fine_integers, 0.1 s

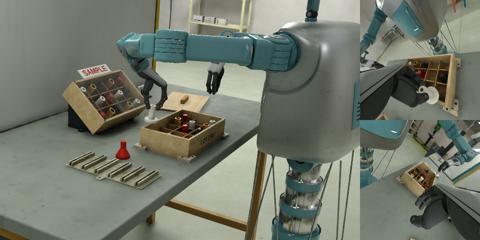R 487 -122 132, 0 0 -100, -18 98 0, 26, tips 15 26 124, 23 67 125, 6 67 125. L 458 298 146, 4 8 -100, 47 88 9, 15, tips 16 -32 124, 24 -63 126, 7 -63 125. Base. Camera -604 1565 628, 57 -76 -30, -78 -61 8
48719,-12178,13163,-2847,31284,-29,2558,1509,2626,12432,2342,6698,12476,644,6671,12493,45832,29845,14642,7593,30227,1335,1543,1600,-3229,12408,2381,-6256,12571,678,-6287,12478,0,0,0

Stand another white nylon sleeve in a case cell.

48725,-12175,13199,-2850,31279,-35,2538,1524,2578,12435,2388,6660,12473,644,6606,12492,44152,30279,14542,8894,29832,1317,28,1709,-4039,12200,2301,-5814,12456,659,-5885,12315,1,10,2
